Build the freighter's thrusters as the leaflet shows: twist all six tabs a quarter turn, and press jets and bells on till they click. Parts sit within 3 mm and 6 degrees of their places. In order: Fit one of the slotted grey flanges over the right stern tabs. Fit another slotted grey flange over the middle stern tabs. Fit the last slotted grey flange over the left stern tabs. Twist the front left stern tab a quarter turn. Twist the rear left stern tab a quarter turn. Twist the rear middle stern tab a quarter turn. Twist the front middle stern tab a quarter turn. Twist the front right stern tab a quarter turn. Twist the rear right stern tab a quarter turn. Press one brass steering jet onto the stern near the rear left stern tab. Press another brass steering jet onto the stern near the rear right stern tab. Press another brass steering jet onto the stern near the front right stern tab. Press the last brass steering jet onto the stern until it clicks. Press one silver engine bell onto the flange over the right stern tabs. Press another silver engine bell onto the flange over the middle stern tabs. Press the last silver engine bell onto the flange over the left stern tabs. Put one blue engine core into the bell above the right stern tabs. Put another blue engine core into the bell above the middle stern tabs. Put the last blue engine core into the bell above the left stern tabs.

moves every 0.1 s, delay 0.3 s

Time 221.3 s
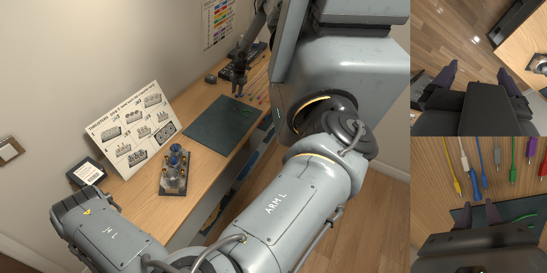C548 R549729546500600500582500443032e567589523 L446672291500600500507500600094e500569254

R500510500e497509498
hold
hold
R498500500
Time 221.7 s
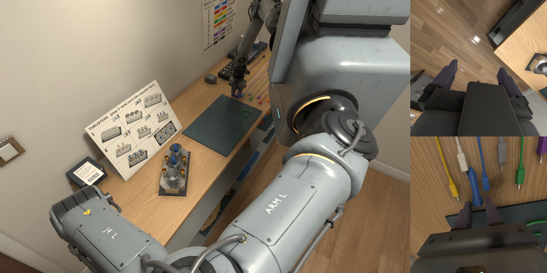C548 R548735546500600500582500443028e562594522 L446672291500600500507500600094e500569254

R499500500500500500471
R500500500
hold
hold
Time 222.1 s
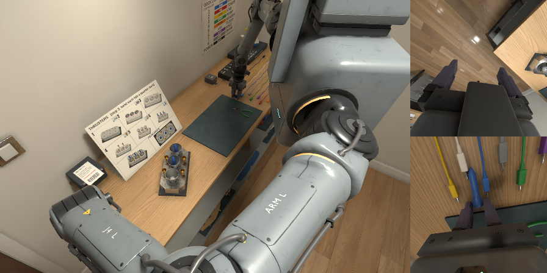C548 R549735546500600500582500443022e563595522 L446672291500600500507500600094e500569254

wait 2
R500494499
R498488496
R493481488
R486478476
R478479463
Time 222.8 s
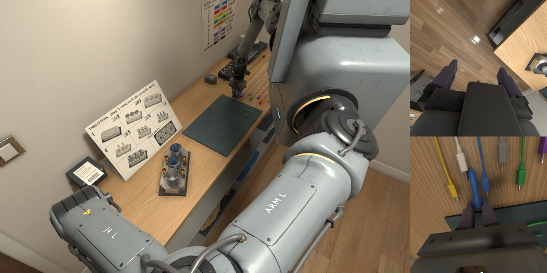C548 R548734546500600501582500443021e564592523 L446672291500600500507500600094e500569254

R472482452
R469486446
R469490444
R468496443
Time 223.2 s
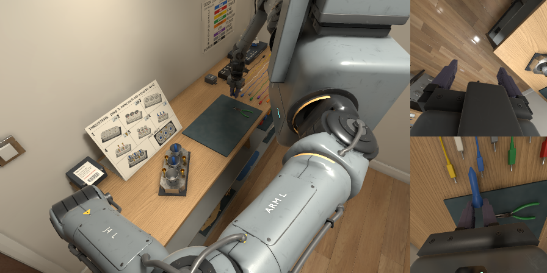C548 R543726536500600501582500443021e569586523 L446673291500600500507500600094e500569254

R468499444500499500500
R468501444
R468503444
R468505443e458523491
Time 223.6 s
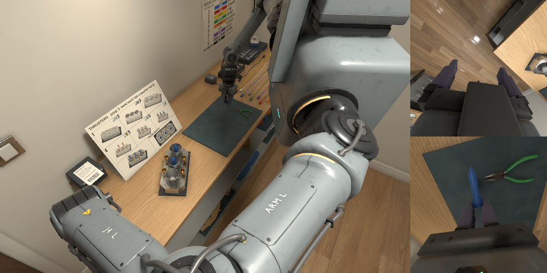C548 R528721509500600501582500443021e564589523 L446672291500600500507500600094e500569254

R469507445
R472510453500499500500
R480514462
R487512477
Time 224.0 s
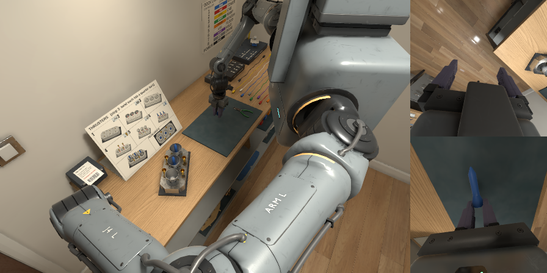C548 R516722487500600501582500443021e552596521 L446672291500600500507500600094e500569254

R494509489
R498505497
R500502499
hold
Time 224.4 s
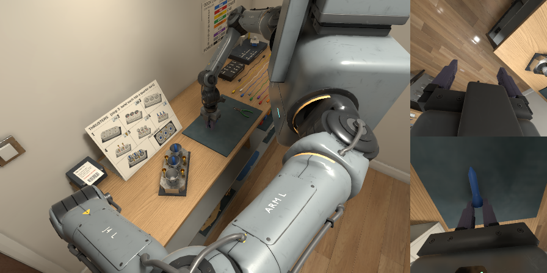C548 R507727470500600501583500444021e538605514 L446672291500600500507500600094e500568254

hold
hold
R500502500
R500505501
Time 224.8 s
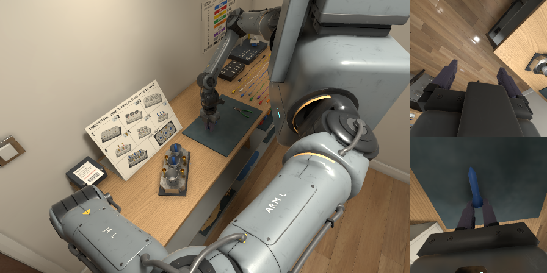C548 R506729469500600501583500444021e537606514 L446672291500600500507500600094e500568254

R500507501499500500500
R500508500
R500508500
R500506500500500500510
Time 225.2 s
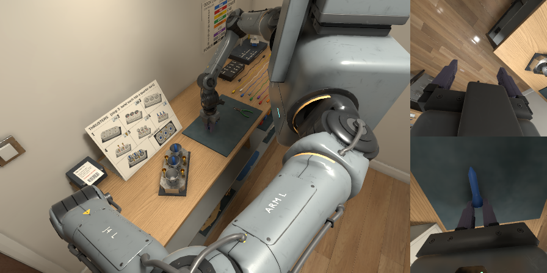C548 R506730469500600500583500444021e537607513 L446672291500600500507500600094e500568254

hold
hold
hold
hold
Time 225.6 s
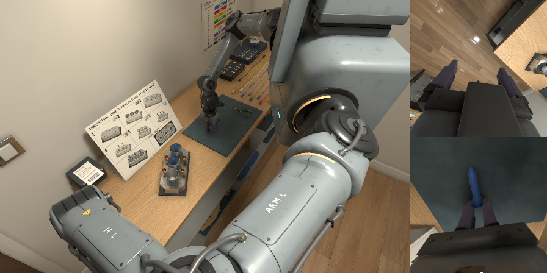C548 R506733469500600500583500444023e536609512 L446672291500600500507500600094e500568254

hold
R500495500
R500488501498500501500
R502481503494500504500
R505477507489501508500
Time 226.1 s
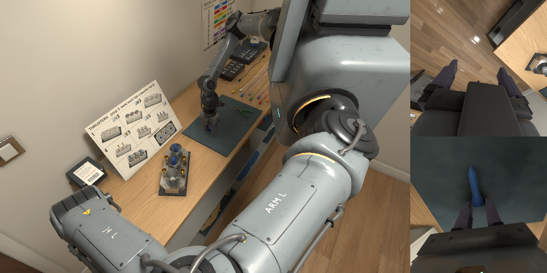C548 R506732469500600500583500444031e536608513 L446672291500600500507500600094e500568254

R508480510483501512500
R509485512478500516500
R509490513475500518500
R508494515475501518500
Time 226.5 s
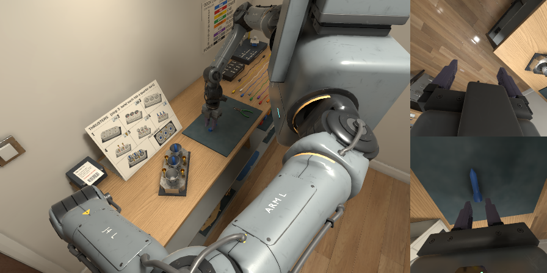C548 R507724471492599488582500443031e545602518 L446672291500600500507500600094e500568254

R508499514478501516500
R508503511483500513500
R506506506489500508500
R503507503495500504500
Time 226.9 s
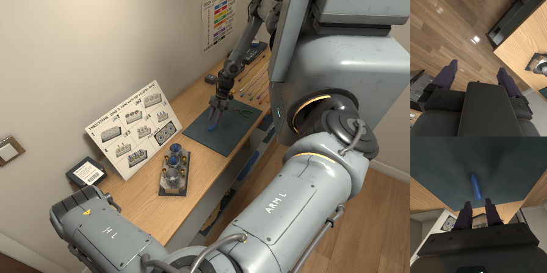C548 R512721478467581452582500443031e562593522 L446672291500600500507500600094e500568254

hold
R500502500
hold
hold
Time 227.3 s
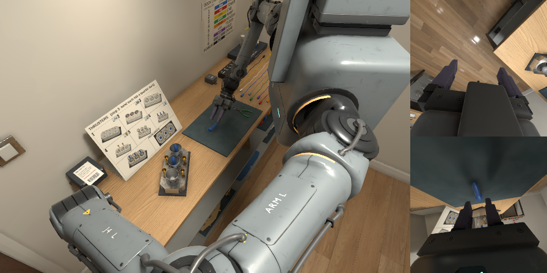C548 R513723479461573444582500443031e562597522 L446672291500600500507500600094e500568254

R500505500499500500500
R500510500498500501500
R500515500
R501518501499501501490e489517495
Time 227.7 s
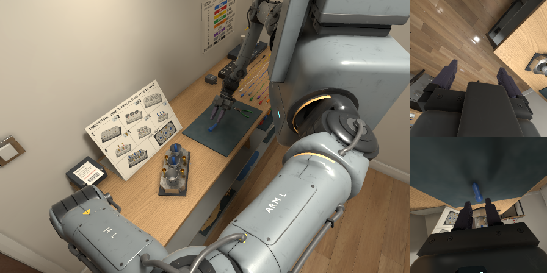C548 R513724480461573444582500443031e561598521 L446672291500600500507500600094e500568254

R500516501
R499510500500500500500
R500505500
hold
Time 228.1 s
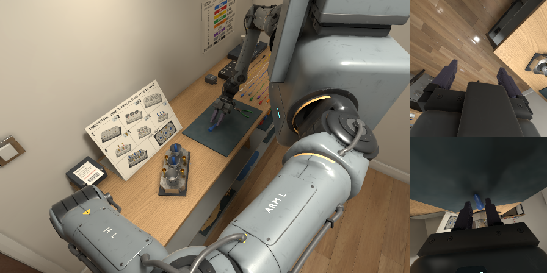C548 R513730480460571442582500442031e558604520 L446673291500600500507500600094e500569254

hold
R500500500500500500477
hold
R500500500
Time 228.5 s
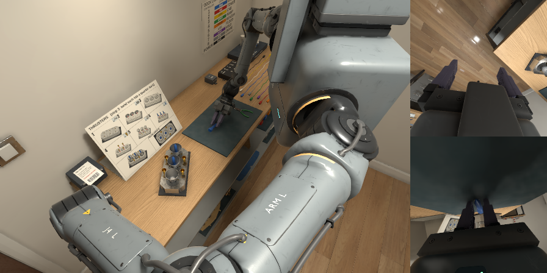C548 R513732480460571442582500443021e556606519 L446672291500600500507500600094e500569254

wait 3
R500494500
R500488500501499501500
R500483499503496505500
R502481497506492508500
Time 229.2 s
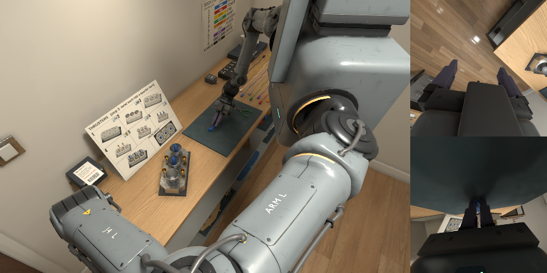C548 R513732480460571442582500443013e557605519 L446672291500600500507500600094e500569254

R502482495510487513500
R502485493513483517500
R503487492514482518500
R503487493515482518500
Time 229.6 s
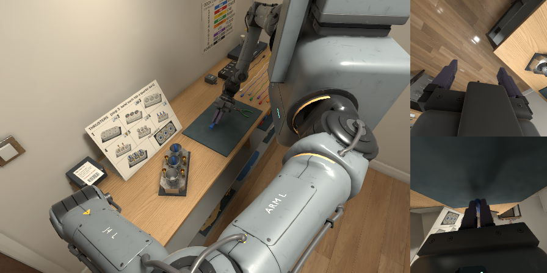C548 R514724479458571444586511450013e561598521 L446672291500600500507500600094e500569254

R503488493515482518500
R503489492515482518500
R503492493516482518500
R503495493517482517500
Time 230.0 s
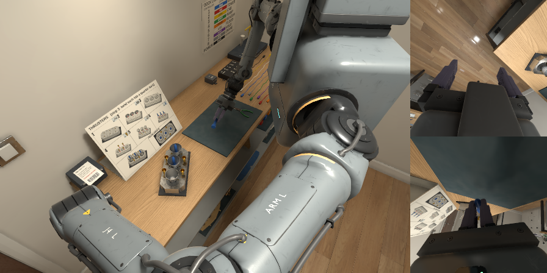C548 R515718476454571447588543481013e564594522 L446672291500600500507500600094e500569254

R503498492517482517500
R503500493517482517500
R503500492518482516500
R503500492518482516500
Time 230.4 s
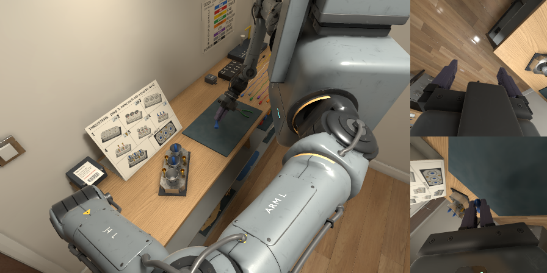C548 R516716473449571451576564513013e566593522 L446672291500600500507500600094e500569254

R503500492518482516500
R503499493518482516500
R503499493519482515500
R503500493519482515500
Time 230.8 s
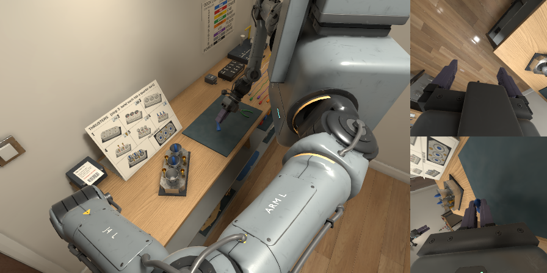C548 R518715469444570455546571553013e565595522 L446672291500600500507500600094e500569254

R502500492520483515500
R503500493520483515500
R503500493520483514500
R503500493520483514500
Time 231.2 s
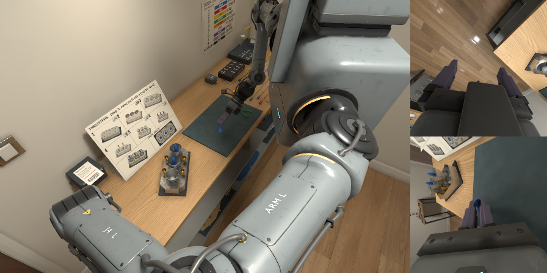C548 R519715466439568459512559580013e564598521 L446672291500600500507500600094e500569254

R503499492521483514500
R503500493521483513500
R502503494518486511500
R502507495514489509500e500513496
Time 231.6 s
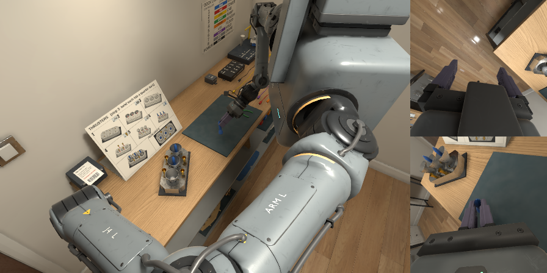C548 R520715463435566463483535592013e564601521 L446672291500600500507500600094e500569254

R501508496509493505500
R501508499504497502500
R500505500
hold
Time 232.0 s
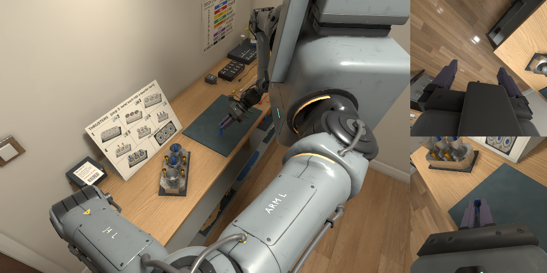C548 R521717460431564466459504591013e563606519 L446672291500600500507500600094e500569254

R500500500500500500500
hold
hold
R500502500
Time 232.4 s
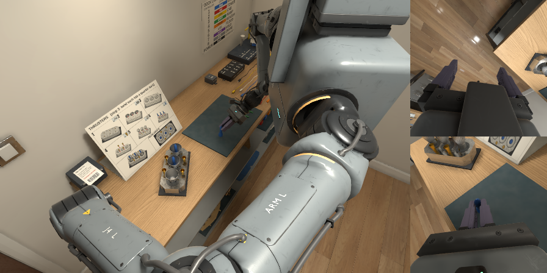C548 R521719460431564467457500590013e563609518 L446672291500600500507500600094e500569254

R500504500
R500507499
R500508500
R500507500501499500500
R500505500501499500513
R499503500
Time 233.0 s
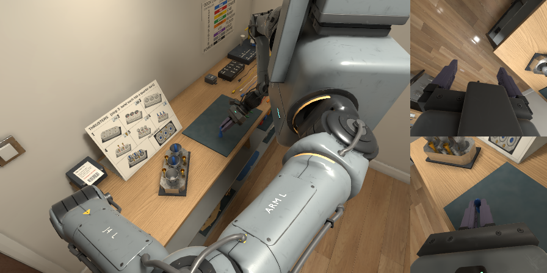C548 R521721460431564466457500590013e562611517 L446672291500600500507500600094e500569254

hold
R500500500
hold
hold
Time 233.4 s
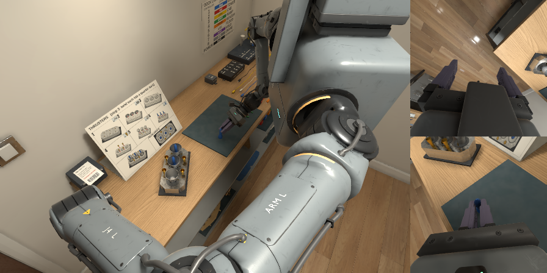C548 R521723460431564466456500590013e562612517 L446672291500600500507500600094e500569254

hold
hold
R500495500
R500488500500500499504
R499480501502500495500
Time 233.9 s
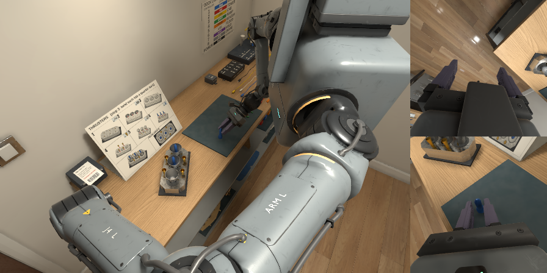C548 R521723460431564466456500590026e561612517 L446672291500600500507500600094e500569254

R499474500505500490500
R499473500508500483500
R499478499509500478500
R499486498510500477500
